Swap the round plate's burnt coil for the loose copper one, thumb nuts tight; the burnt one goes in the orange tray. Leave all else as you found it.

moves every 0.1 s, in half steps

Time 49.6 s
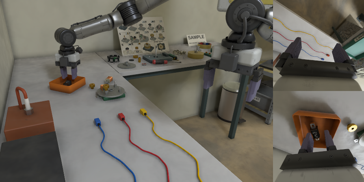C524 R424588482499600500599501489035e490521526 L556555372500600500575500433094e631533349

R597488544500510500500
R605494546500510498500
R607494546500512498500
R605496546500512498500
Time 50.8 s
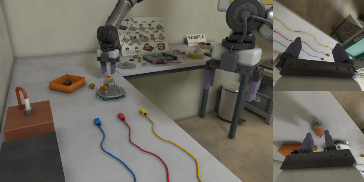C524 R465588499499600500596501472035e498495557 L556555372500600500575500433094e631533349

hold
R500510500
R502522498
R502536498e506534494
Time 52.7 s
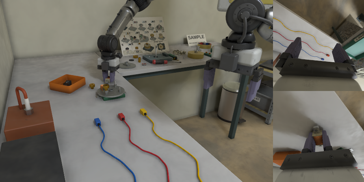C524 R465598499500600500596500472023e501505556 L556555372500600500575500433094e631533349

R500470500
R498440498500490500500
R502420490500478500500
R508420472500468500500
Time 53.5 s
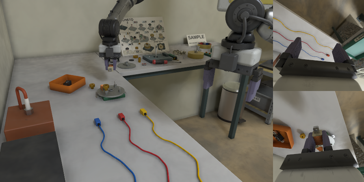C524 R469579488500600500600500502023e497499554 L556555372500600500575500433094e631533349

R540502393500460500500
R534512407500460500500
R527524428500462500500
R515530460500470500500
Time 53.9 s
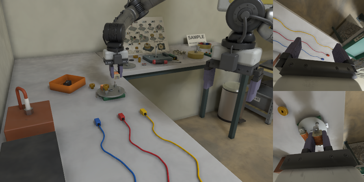C524 R477581467500600500595500530023e498518543 L556555372500600500575500433094e631533349

R506530484498478500500
R500518498
hold
R500500502500500500500
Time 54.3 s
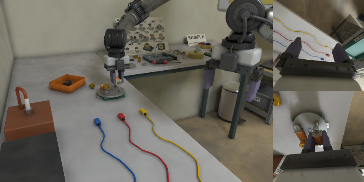C524 R479586464500600500591500543023e498521541 L556555372500600500575500433094e631533349

hold
R500500500
R500506500
R500514500
R500518500
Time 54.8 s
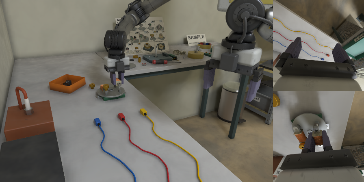C524 R479588464500600500590500543023e499522541 L556555372500600500575500433094e631533349

R500516500
R500516500
R500516500
R500516500
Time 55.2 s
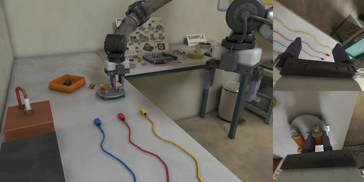C524 R479591464500600500591500543023e499523540 L557555372500600500575500433094e631533349

R500512500
R498506500
hold
R500504500
hold
R500504500500500500514
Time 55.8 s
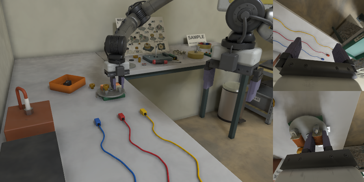C524 R478592464500600500590500543023e500524540 L556555372500600500575500433094e631533349

hold
hold
hold
hold
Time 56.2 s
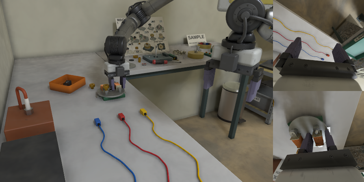C524 R478593464500600500590500543037e500524540 L556555372500600500575500433094e631533349

hold
R500498500
R500486500
R500472500500498500500
R492456504500490500500
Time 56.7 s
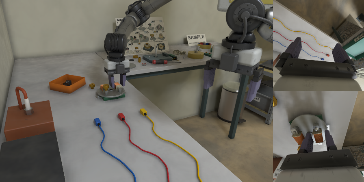C524 R479589464500600500590500544037e499523540 L557555372500600500575500433094e631533349

R482448508500480500500
R456458519500472500500
R430474529500466500500
R407490538500464500500
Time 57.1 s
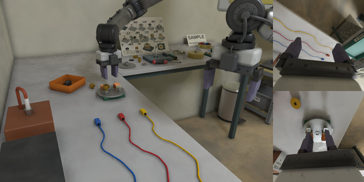C524 R468581468500600500579500562037e496515542 L556555372500600500575500433094e631533349

R401498544500464500500
R409508541500464500500
R425518533500464500500
R452526519500464500500
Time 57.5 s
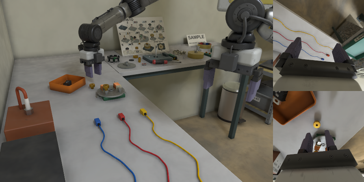C524 R450584476501600500560500580037e493512541 L556555372500600500575500433094e631533349

R478528510500468502500
R494520502500480502500
R500512502
hold
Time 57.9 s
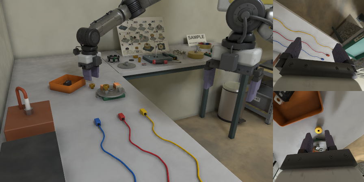C524 R448587477500600500550500586037e493514540 L557555372500600500575500433094e631533349

hold
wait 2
R500510500500500500497
R500522498
R502536498
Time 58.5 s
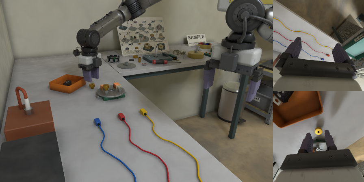C524 R448589477500600500550500586037e494516539 L556555372500600500575500433094e631533349

R502542498
R500538500
R500526500
R500512500
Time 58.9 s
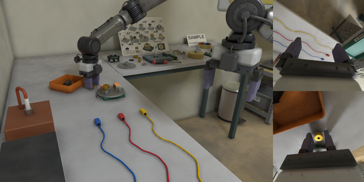C524 R449597476500600499550500586034e495520537 L557555372500600500575500433094e631533349

hold
hold
R500500500500500500466
hold
hold
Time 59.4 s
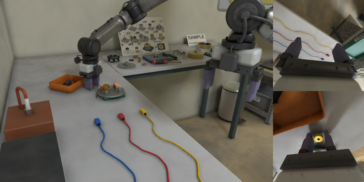C524 R449597477500600500550500586034e495520536 L556555372500600500575500433094e631533349

hold
hold
hold
hold
hold
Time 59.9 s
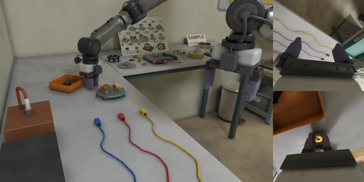C524 R449597477500600500550500586023e495520536 L556555372500600500575500433094e631533349

R500490500
R500476500
R502452500500490500500
R508434498500476500500
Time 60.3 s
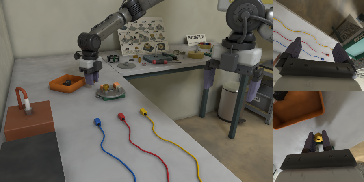C524 R449591476500600500546501589023e494517538 L557555372500600500575500433094e631533349

R524434494500468500500
R542446489500466500500
R566470485500466498500
R582488481500466498500
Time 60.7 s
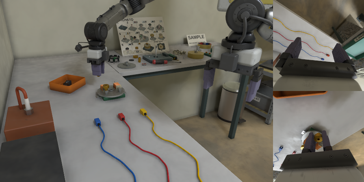C524 R457581474500600500526500596023e493509543 L556555372500600500575500433094e631533349

R588500479500466500500
R584506479500466500500
R562514485500466500500
R536520491500468498500
